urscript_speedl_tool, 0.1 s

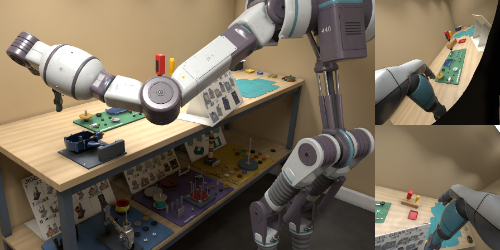R 165 18 1770, 0 100 0, -43 0 90, 119, tips 21 -14 152, 30 130 154, 6 130 155. L -435 395 1219, 13 98 14, 1 14 -99, 75, tips 22 5 154, 21 -126 154, 9 -54 93. Base. Camera 584, 1 37 93, 100 -3 0

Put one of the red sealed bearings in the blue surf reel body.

speedl(in_tool([0.000, 0.000, 0.000, 0.00, 0.00, 0.00]), a=5) # right
rq_move(0) # right
set_thumb([0.000, 0.000, 0.000]) # right
set_index([0.000, 0.000, 0.000]) # right
set_middle([0.000, 0.000, 0.000]) # right
speedl(in_tool([0.000, 0.000, 0.000, 0.00, 0.00, 0.00]), a=5) # left
rq_move(75) # left
set_thumb([0.000, 0.000, 0.000]) # left
set_index([0.000, 0.000, 0.000]) # left
set_middle([0.000, 0.000, 0.000]) # left
set_base([0.000, 0.000, 0.00])
